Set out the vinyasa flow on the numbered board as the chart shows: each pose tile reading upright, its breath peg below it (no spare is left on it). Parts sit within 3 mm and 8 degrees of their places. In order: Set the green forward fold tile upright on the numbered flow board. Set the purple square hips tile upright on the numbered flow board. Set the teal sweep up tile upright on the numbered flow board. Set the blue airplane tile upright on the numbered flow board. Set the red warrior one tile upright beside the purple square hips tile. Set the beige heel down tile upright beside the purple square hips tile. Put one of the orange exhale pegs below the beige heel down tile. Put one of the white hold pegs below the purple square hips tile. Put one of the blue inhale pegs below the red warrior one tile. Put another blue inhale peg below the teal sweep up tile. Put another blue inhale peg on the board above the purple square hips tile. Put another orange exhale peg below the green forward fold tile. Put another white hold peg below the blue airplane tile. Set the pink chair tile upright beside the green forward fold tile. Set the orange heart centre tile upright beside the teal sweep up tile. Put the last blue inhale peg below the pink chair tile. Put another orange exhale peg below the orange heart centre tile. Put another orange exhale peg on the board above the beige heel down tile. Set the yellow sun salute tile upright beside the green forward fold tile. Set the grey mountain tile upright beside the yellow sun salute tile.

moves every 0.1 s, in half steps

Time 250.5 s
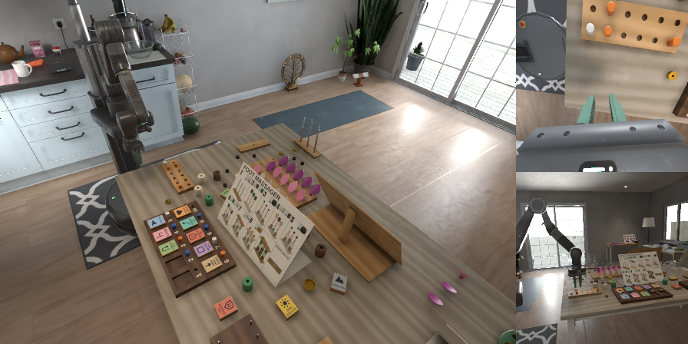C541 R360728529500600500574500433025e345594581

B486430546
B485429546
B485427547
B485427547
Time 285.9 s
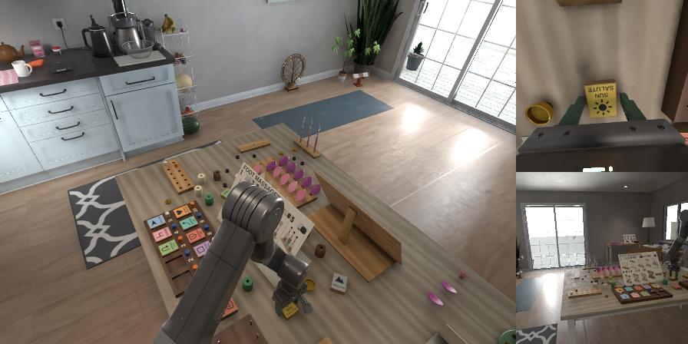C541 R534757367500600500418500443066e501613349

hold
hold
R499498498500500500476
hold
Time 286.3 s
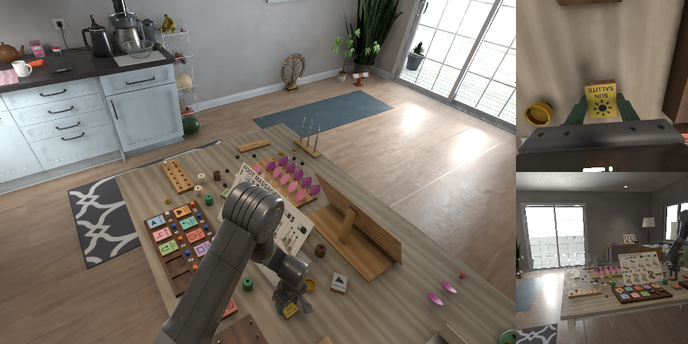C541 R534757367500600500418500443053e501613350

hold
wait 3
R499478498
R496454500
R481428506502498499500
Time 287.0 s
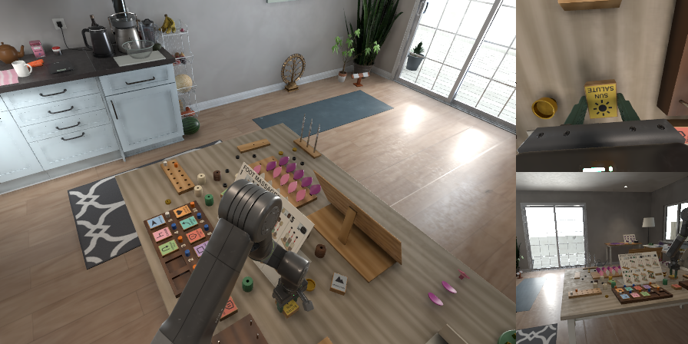C541 R533751367500600500418500443053e500610347

R458414513500494500500
R424420526500478500500
R396438537500462500500
R382460543500450500500
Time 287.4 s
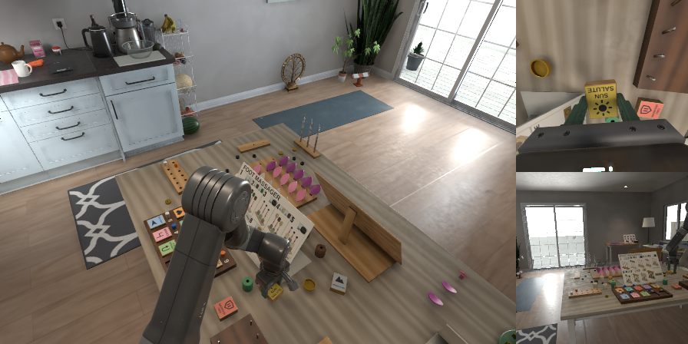C541 R515736373501600500430501428053e484597343

R378478545501444502500
R376490545499440503500
R374496546500438500500
R372498547500438500500
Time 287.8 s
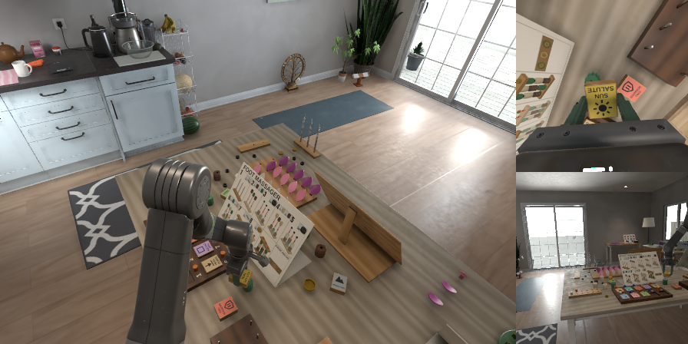C541 R489734383501600500468500405053e466594346

R372500547501440502500
R374500546501440502500
R374500546501438502500
R374500546501438502500
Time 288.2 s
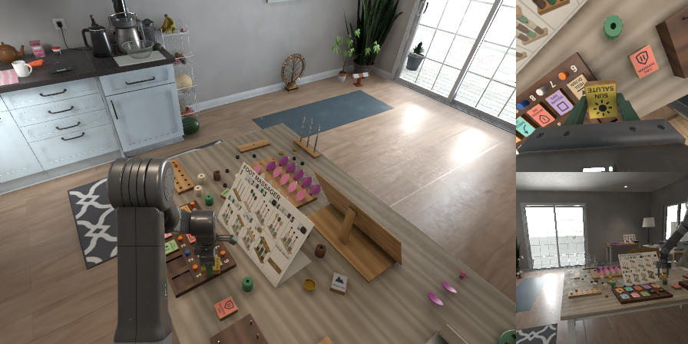C541 R462734394501600500513500401053e449595349

R374504546501440502500
R375512548501444502500
R379520546501450502500
R399534538501466502500
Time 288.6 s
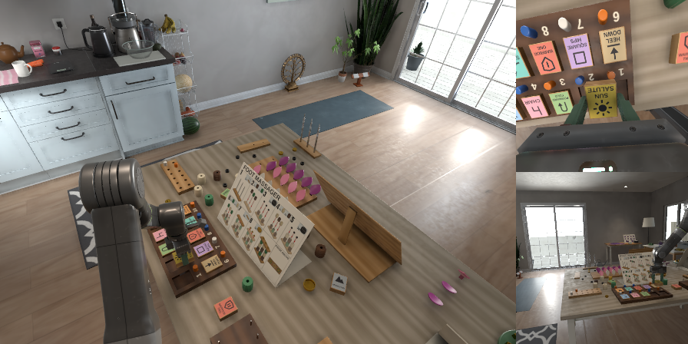C541 R436737404500600500550500413053e433600352

R423544529500482500500
R458548514
R486544503
R502530499
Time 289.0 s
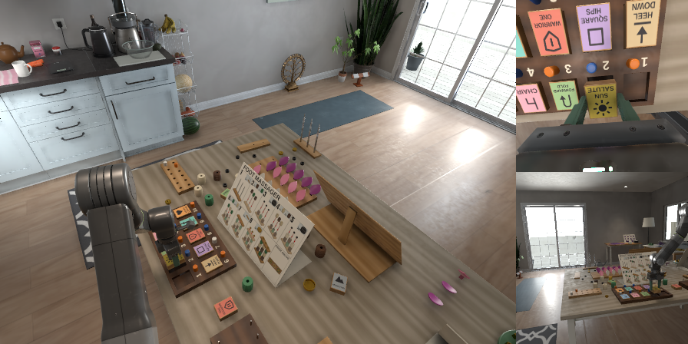C541 R428747406501600500554500416053e426608358

R502514499
hold
hold
R502500499
hold
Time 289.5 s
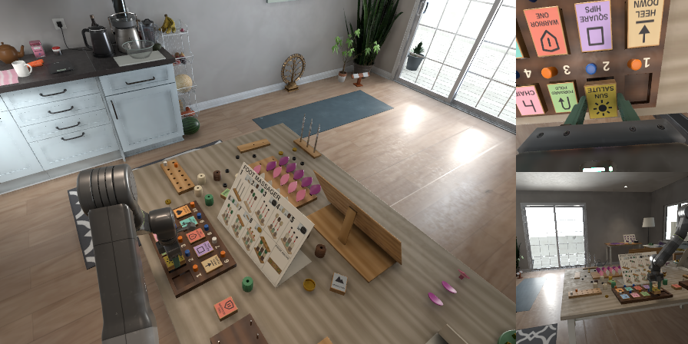C541 R428748407500600500553500415053e425610359

hold
hold
hold
R502498499
hold
hold
R501498497
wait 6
R500500500
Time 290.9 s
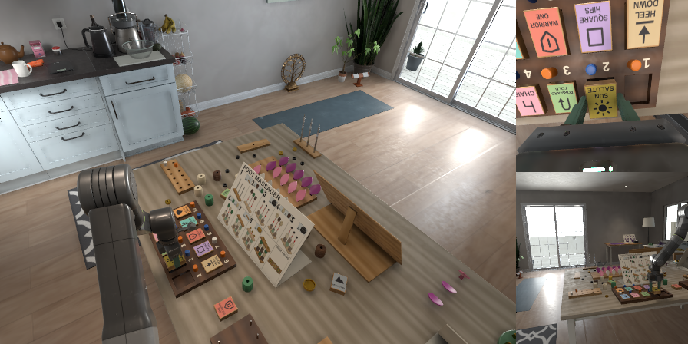C541 R428748407500600500553500415053e425610359

R500504500
R499510498
R499512498
R499510498
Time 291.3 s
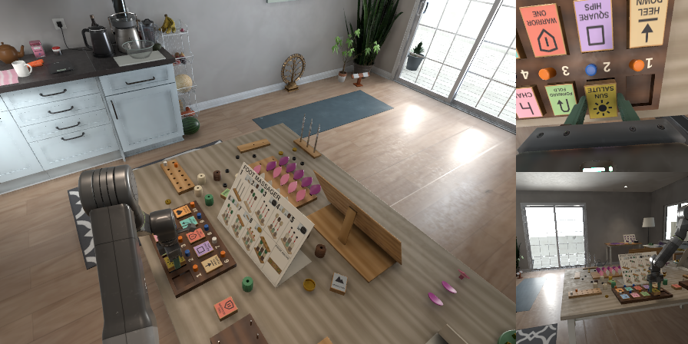C541 R428750407500600500553500415053e425611360

R501508497
R501510497
R502510499
R500510500
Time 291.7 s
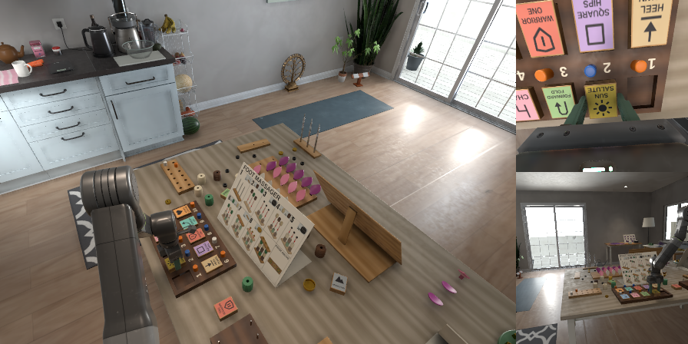C541 R428753407500600500553500415053e425613362

R499512498
R501510497
R501510497
R501510497
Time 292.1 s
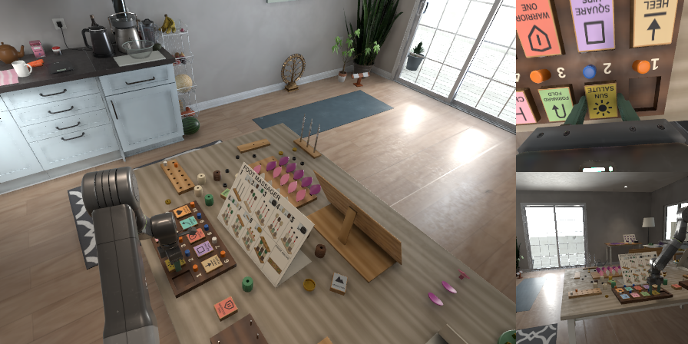C541 R428755407500600500553500415053e424614363

R501498497
hold
R500498500
hold
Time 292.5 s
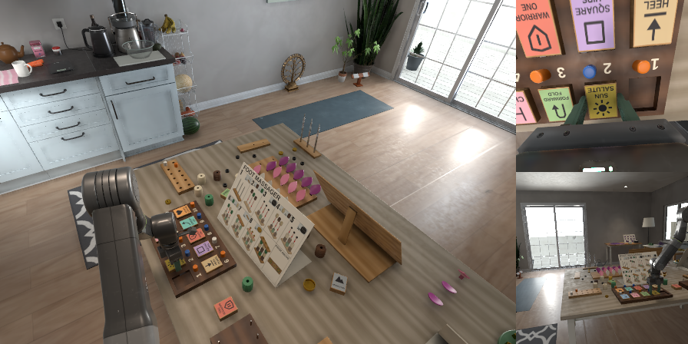C541 R428755407500600500553500415053e424614363

hold
hold
R501500497500500500510
R501500497500500500508
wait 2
R499498503
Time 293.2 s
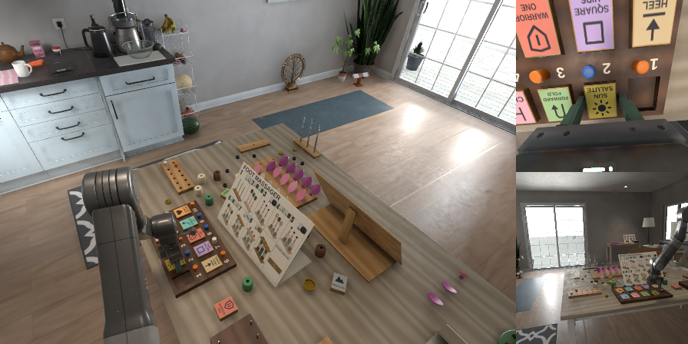C541 R428755407500600500553500415061e424614363

R500486500
R501470497
R514450492
R533438485500500500511
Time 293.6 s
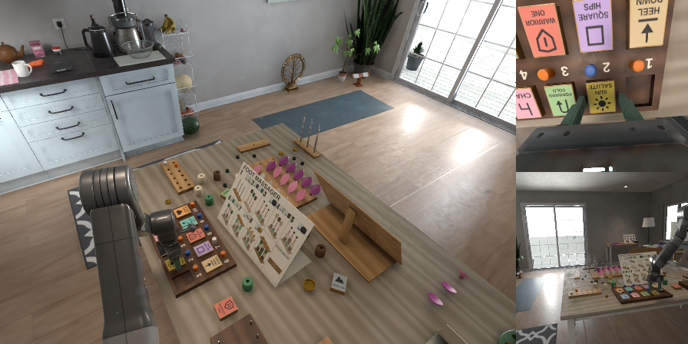C541 R429749406500600500553500415061e426610360

R565440474500498500500
R595454462500494500500
R613470455500492500500
R619482452500488500500
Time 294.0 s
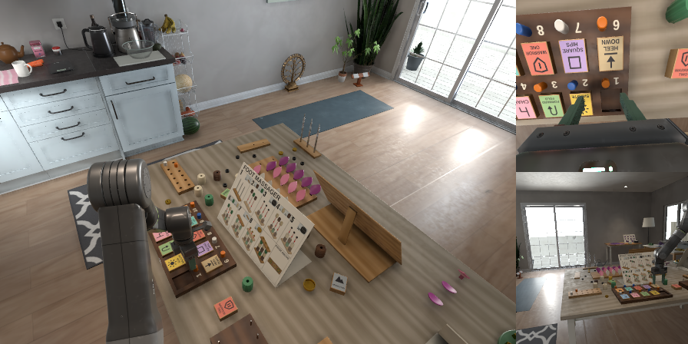C541 R447739399500600500556500417072e438600353

R620492450500484500500
R620496450500484500500
R623500451500484500500
R623500451499482498500
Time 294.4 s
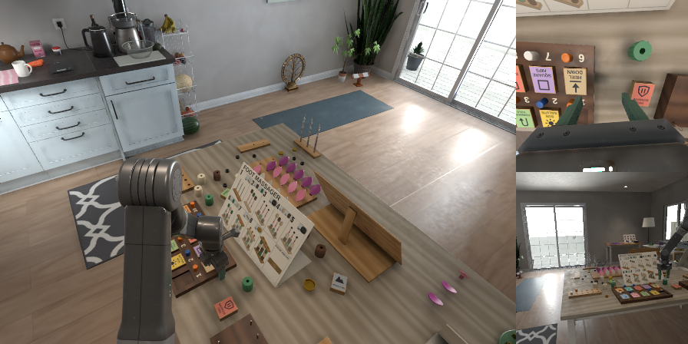C541 R473738389499600500566501425072e455597351

R621498454499482498500
R621498458499482498500
R624500461499484498500
R625500463499484498500
